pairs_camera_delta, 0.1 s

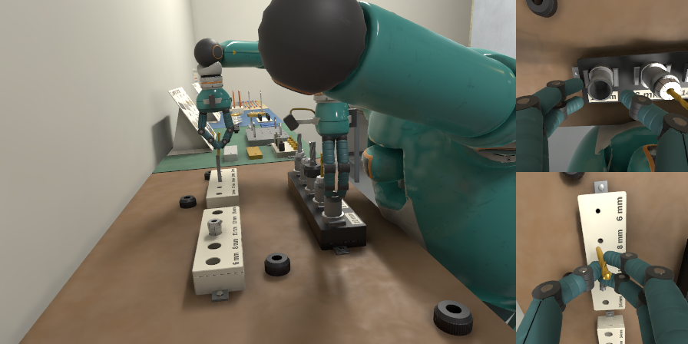R -109 -77 969, 7 96 27, 100 -8 3, 0, tips 0 -6 144, 12 10 147, -12 2 144. L 135 22 645, 6 97 24, 6 -24 97, 41, tips 0 29 145, 12 -29 147, -12 -29 147. Base. Camera 1175, -7 -96 -27

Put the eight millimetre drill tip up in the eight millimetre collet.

R: position x=+0 y=-1 z=+0 thumb thumb_x=+0 thumb_y=+11 thumb_z=-5 index index_x=+0 index_y=-14 index_z=-6 middle middle_x=+0 middle_y=-5 middle_z=-3 | L: position x=+0 y=+0 z=+0 rotation rx=+0.0 ry=+0.1 rz=+0.0 grip=+1 thumb thumb_x=+0 thumb_y=+0 thumb_z=+0 index index_x=+0 index_y=+0 index_z=+0 middle middle_x=+0 middle_y=+0 middle_z=+0 | base forward=+0 left=+0 turn_left=+0.0
